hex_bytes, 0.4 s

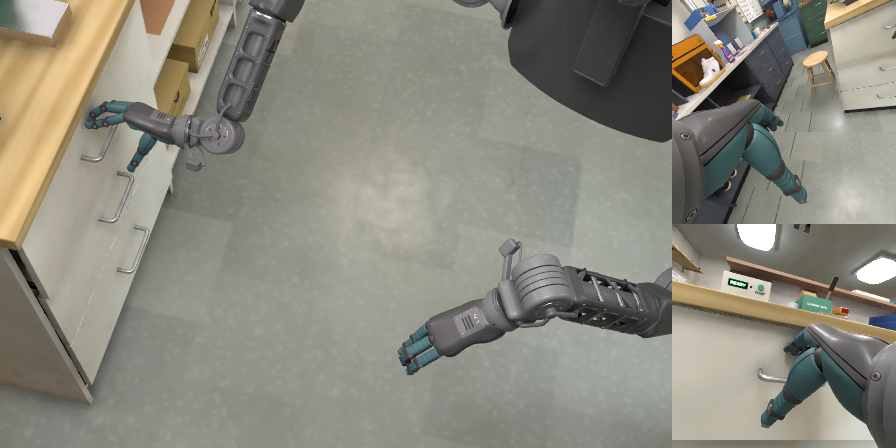R -380 1488 1029, -76 64 -12, -61 -65 45, 96, tips 15 -12 123, 21 101 126, 4 105 125, -13 107 122. L 206 1353 570, -9 99 7, 94 6 35, 96, tips 15 12 123, 21 -106 124, 4 -106 125, -13 -107 122. Base. Camera 1620, 3 87 50, 100 -3 0

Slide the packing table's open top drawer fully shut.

80587E8848008008000008008008008008008007FA8107FE800800800800800800800800800000800800800800800800800800800800800800800800800
